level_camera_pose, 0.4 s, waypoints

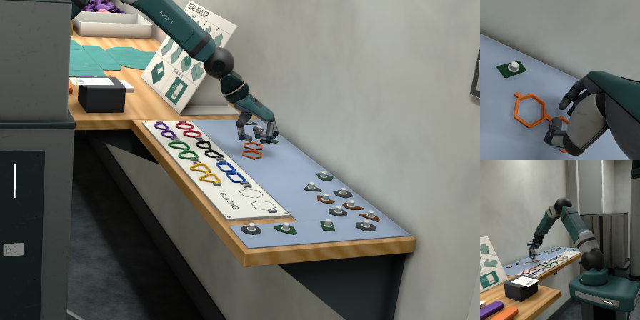R 109 632 1946, 0 100 6, 100 0 -6, 8, tips 18 30 106, 18 64 108, 7 43 75. Base. Camera 653, 4 33 94, 99 -11 0
R527658737500600506600500494008t500500500i500500500m500500500 B500500500

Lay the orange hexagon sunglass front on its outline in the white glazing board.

R528666737500600506600500494008i500499500
